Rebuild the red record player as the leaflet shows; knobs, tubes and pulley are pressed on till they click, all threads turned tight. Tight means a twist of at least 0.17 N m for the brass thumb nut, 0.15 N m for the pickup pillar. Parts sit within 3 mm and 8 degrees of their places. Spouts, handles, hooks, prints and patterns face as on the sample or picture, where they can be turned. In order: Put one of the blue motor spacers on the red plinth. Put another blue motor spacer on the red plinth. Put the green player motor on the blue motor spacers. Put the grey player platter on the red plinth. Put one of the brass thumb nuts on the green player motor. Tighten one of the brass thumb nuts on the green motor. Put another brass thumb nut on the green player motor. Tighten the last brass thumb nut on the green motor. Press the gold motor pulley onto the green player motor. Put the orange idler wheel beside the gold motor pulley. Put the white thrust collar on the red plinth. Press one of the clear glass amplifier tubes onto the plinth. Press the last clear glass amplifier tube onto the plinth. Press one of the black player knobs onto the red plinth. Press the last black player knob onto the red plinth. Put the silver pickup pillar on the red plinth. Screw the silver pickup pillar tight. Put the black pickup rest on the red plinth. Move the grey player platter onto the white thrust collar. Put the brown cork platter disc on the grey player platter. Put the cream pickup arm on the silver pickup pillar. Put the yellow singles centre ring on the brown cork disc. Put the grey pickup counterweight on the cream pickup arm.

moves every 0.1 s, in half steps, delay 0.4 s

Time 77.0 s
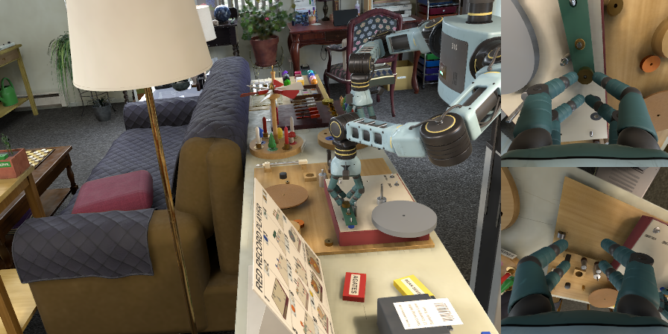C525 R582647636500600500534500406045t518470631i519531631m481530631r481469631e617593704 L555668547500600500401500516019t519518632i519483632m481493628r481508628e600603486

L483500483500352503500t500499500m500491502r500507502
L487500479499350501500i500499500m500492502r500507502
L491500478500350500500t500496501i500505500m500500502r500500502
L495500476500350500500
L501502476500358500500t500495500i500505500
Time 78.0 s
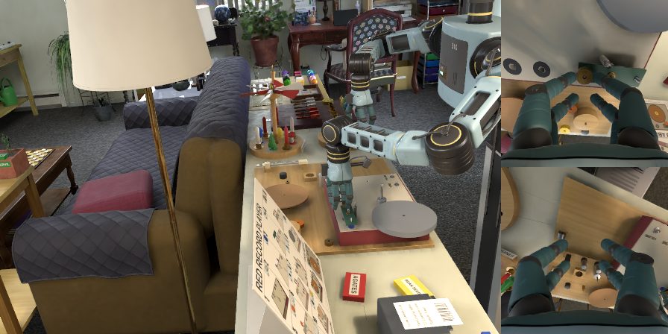C525 R582647636500600500534500406045t518470631i519531631m481530631r481469631e617593704 L549669542500600500518500402021t519518631i519481632m481484631r481517631e603609487

L506500523500648500500t500488496i500520492m500508496r500492496
L510500521501652501500r500492497
L517500519500654500500e487478499
L520500517500652500500
L523500511500654500500
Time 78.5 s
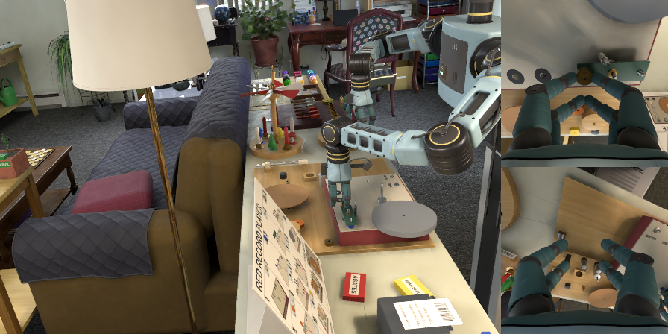C525 R582647636500600500534500406045t518470631i519531631m481530631r481469631e617593704 L549669543500600500485500401017t519517630i519483630m481495627r481507627e602609488

L524500507500652500500
L526500502500646500500t500491497i500515494m500506497r500494497
L520498500501606499500t500497499i500505498m500502499r500498499
L510496498501552499500t500501500i500499500m500499500r500501500
L496496499501474499500t500503500i500497500m500497500r500503500
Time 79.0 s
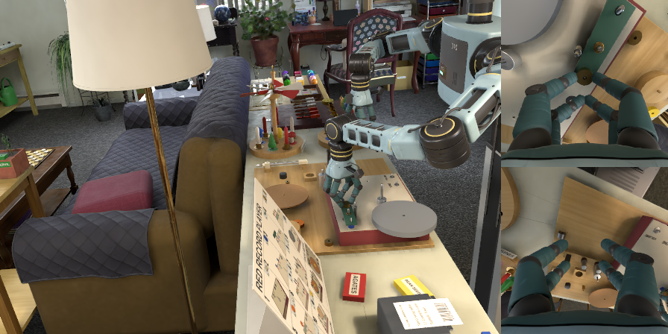C525 R582647636500600500534500406045t518470631i519531631m481530631r481469631e617593704 L552669547500600500406500467017t519517630i519483631m481495627r481506627e600605488

L487496499500412500500t500503500i500497500m500497500r500504500
L482496496500370500500r500503500
L479498493499354501500
L480498489499348501500m500493502r500506502
L484500485500346500500m500490502r500508502
